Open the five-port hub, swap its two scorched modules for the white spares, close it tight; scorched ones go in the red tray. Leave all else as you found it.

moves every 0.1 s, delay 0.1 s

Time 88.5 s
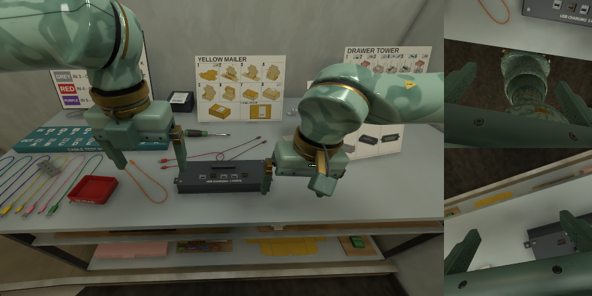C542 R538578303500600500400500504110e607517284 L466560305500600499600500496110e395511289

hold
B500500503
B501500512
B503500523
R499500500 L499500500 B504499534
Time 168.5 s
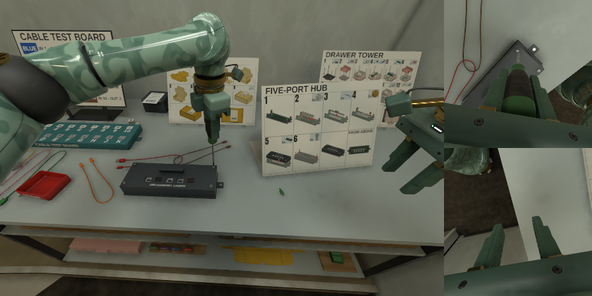C542 R581561299500600500505500600039e633524251 L494569343500600500537500407029e431522307

L500499499500555501500
L500500499499555501500
L500500499499555501500
L500500499500555500500
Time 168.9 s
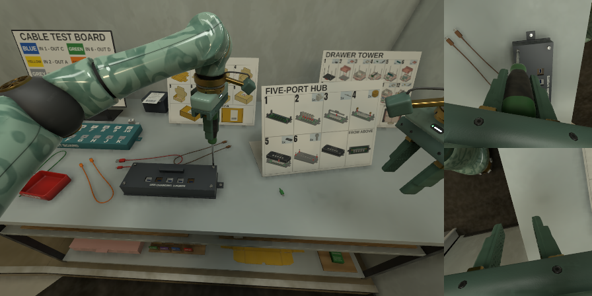C542 R581561299500600500505500600039e633524251 L494569342499600500454499411029e432530308

L500500499500555500500
L500499500500555500500e504512501
L500499500500551500500e502503501
L499500499500532501500
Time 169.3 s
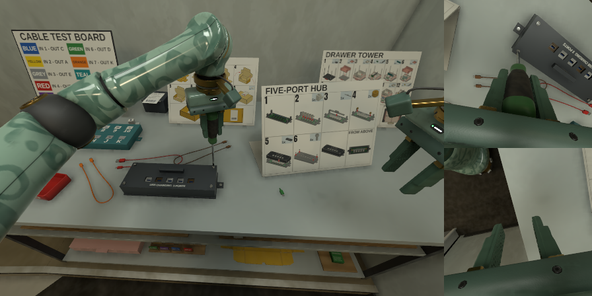C542 R581561299500600500505500600039e633524251 L494569342500600500403500475029e433536309

L499499499500511500500
hold
hold
L500501500
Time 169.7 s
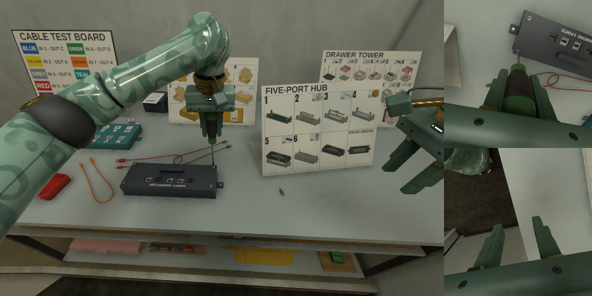C542 R581561299500600500505500600039e633524251 L494569342500600500400500494029e433536309

L501503500
L501505500
L500506499500496500500
L500504499500476500500
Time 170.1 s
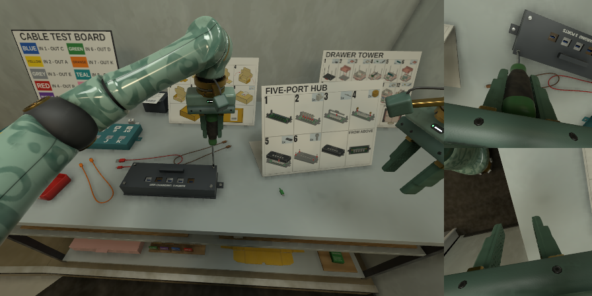C542 R581561299500600500505500600039e633524251 L494571343500600500400500493029e433538309

L500503499500455500500
L500503500500445499500
L500503500500443499500
L500503500500443499500
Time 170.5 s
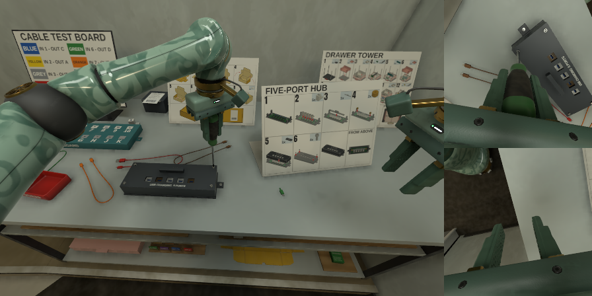C542 R581561299500600500505500600039e633524252 L494571343500600501426500432029e432532309

L500503499500443499500
L500503499500443499500e498487498
L501503500500444499500
L501503500500443499500
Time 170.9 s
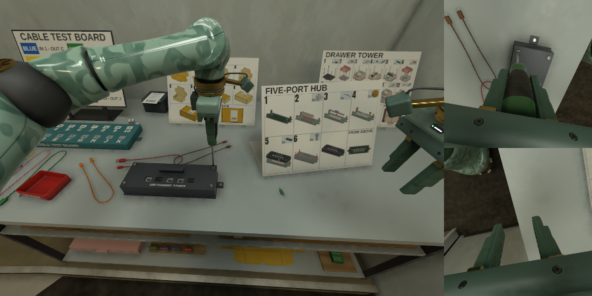C542 R581561299500600500505500600039e633524252 L494571343500600501504501400029e430524307

L500503500500443499500
L500503500500443499500
L501502500501444500500
L501501499501443500500
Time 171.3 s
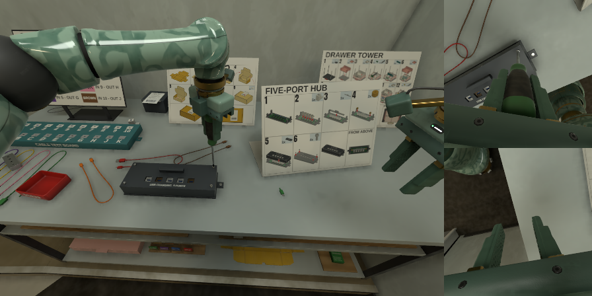C542 R581561299500600500505500600039e633524252 L494571343500600500578500438029e431516306

L500500500501443499500
L500499500501444499500
L500498500501448499500
L500498500500467499500
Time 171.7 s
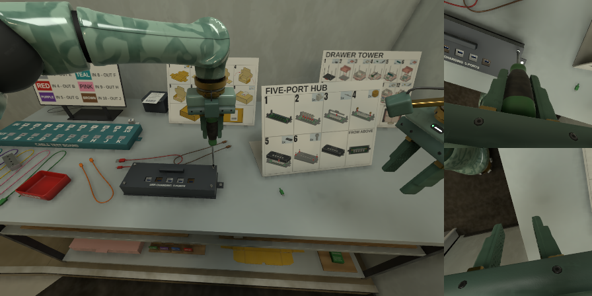C542 R581561299500600500505500600039e633524251 L494571342499600500598501519029e433508303

hold
hold
hold
L499498499501502500500
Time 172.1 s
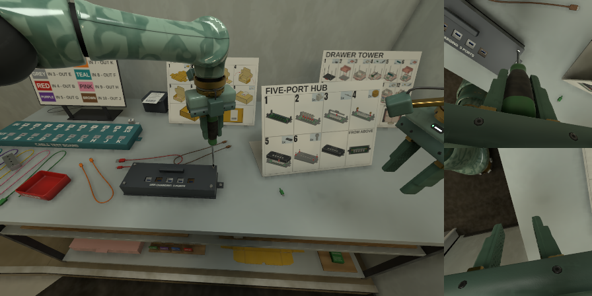C542 R581561299500600500505500600039e633524251 L494571343500600500593500537029e434506302

L499498499501505500500
L499498499500506500500
L500498499500506500500
L500497500500505500500
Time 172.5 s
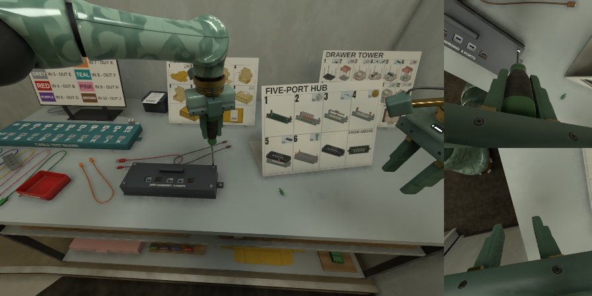C542 R581561299500600500505500600039e633524251 L494570342500600500595500531029e434506302

L500495500500504500500
L500489499
L498484499500504500500
L490484500500523500500
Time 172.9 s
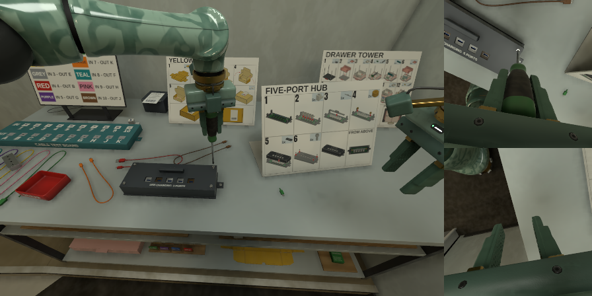C542 R581561299500600500505500600039e633524251 L494567342500600500597500525029e433505301

L482487500499544500500
L477491500499553501500
L475494501500554501500
L475497500499553501500
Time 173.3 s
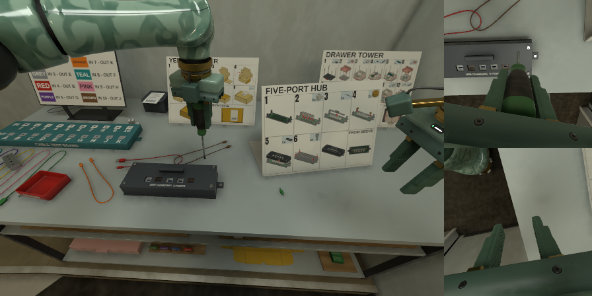C542 R581561299500600500505500600039e633524251 L486561343500600500592500461029e426508302

L474498500499553501500
L474498500500554500500
L474499500500554500500
L474499500499554501500
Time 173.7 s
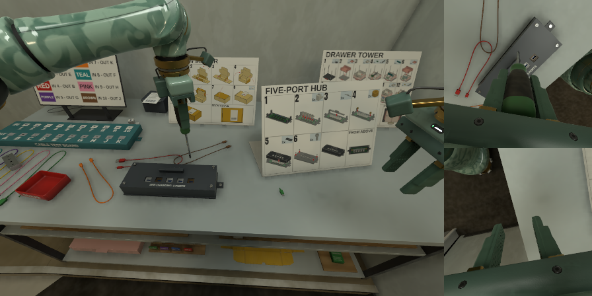C542 R581561299500600500505500600039e633524251 L474561343501600500533500406029e416516302

L474499500499554501500
L475499501500553501500
L474500500500554501500
L474500500499554501500
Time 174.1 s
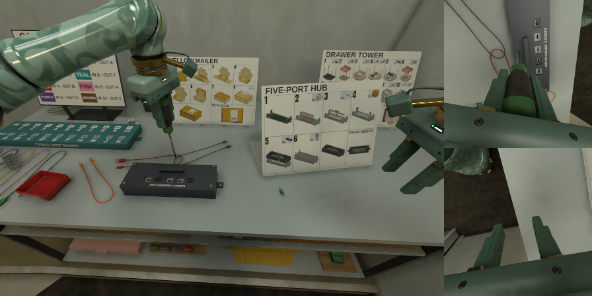C542 R581561299500600500505500600039e633524251 L462560344500600500453500412029e408525301

L475500500499554500500e484508493
L475500501500554500500e483499491
L474499500500553501500e483499490
L474499500499553501500e486500491
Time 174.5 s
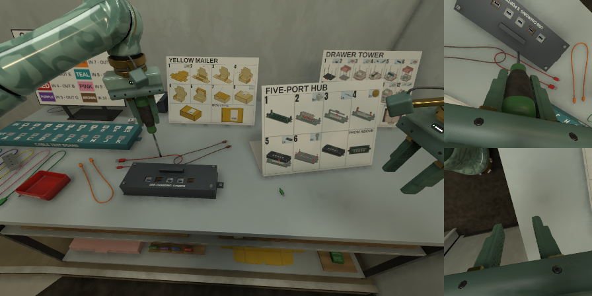C542 R581561299500600500505500600039e633524251 L451560344500600500403500476029e401528298

L474500500499554500500e485500490
L474501500499555500500e485502490
L474502500500554500500e486503491
L475502501500554500500e487504491
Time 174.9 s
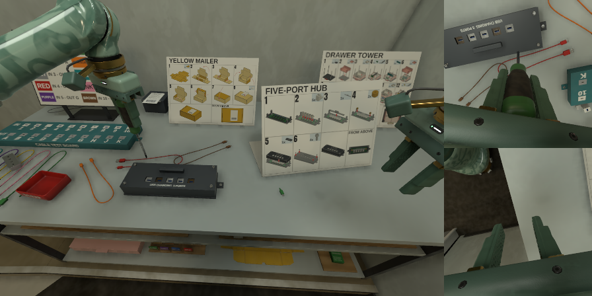C542 R581561299500600500505500600039e633524251 L439561344500600500417500555029e394529294

L475503500499554501500e489509492
L476507500499554501500e492517495
L480511500499550500500
L488515500500531500500
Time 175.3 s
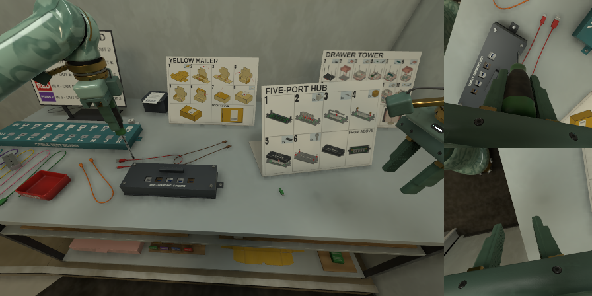C542 R581561299500600500505500600039e633524251 L429564345500600500484500599029e389534290

L496516500500511500500
L500510499
hold
hold
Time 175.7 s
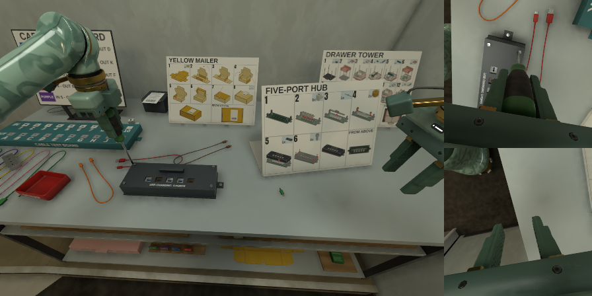C542 R581561299500600500505500600039e633524251 L426569345500600500502500600029e388541289

L501502502
L501505504
L501505502
L500503500
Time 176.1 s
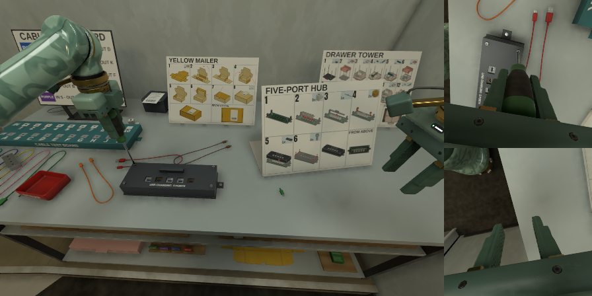C542 R581561299500600500505500600039e633524251 L427571346500600500502500600029e388542290

L500504499
L500506499500496501500
L500507500500476500500
L499507500500453500500
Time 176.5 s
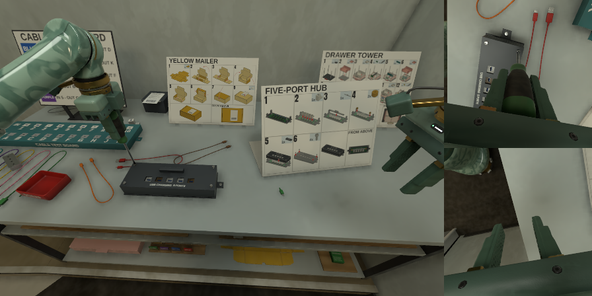C542 R581561299500600500505500600039e633524252 L427571346500600501495499600029e388542290

L499507500500443500500
L499507500500442500500
L499507500500441500500
L499507500500441499500
